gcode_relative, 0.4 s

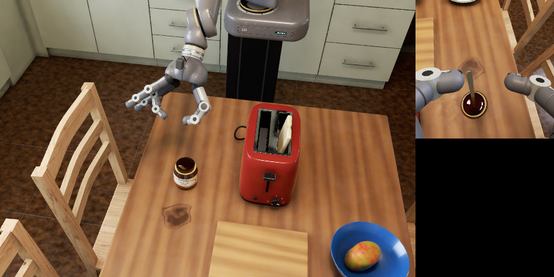R 659 -172 1045, 75 -15 -64, -19 -98 0, 45, tips 0 -35 158, 30 125 157, 0 33 160, -30 125 157. Camera 1473 51 1849, -68 -11 -72, -16 99 0

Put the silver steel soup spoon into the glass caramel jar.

M2
